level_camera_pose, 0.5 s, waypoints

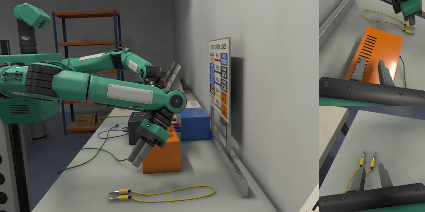R -86 315 837, -58 77 -27, -44 -1 90, 30. L -5 253 1090, 16 76 -63, -97 0 -25, 30. Base. Camera 1210, -1 18 98, 100 4 0
R479579459442577473456499590030 L499563522516576437403500475030 B500500500

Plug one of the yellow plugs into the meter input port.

R478589456437577493488499599030 B501501500
